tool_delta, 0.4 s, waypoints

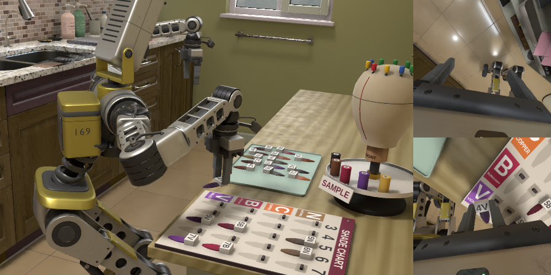R 64 496 1212, 0 100 1, 54 1 -84, 29. L -40 389 1954, 0 100 0, 35 0 -94, 110. Base. Camera 568, 2 31 95, 100 -5 0

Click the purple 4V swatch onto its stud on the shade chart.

R451549503499500580471 L500500499500500500500 B500500500
